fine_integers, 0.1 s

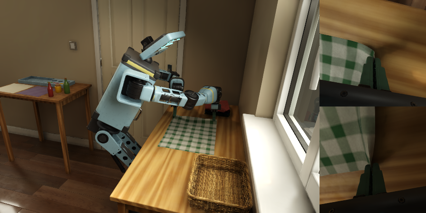R 614 8 818, 4 -10 -99, 28 96 -9, 2. L 336 91 815, -3 -8 -100, 30 95 -9, 2. Base. Camera 140 -1502 1508, 5 93 -37, 100 -4 3
61435,773,81802,4327,30498,-1488,244,33554,9079,81511,-4702,-30847,1387,248,0,0,0

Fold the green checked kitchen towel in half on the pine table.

60817,-1294,83849,4335,30432,-846,0,32951,7233,83672,-4714,-30950,720,0,-1,-5,0
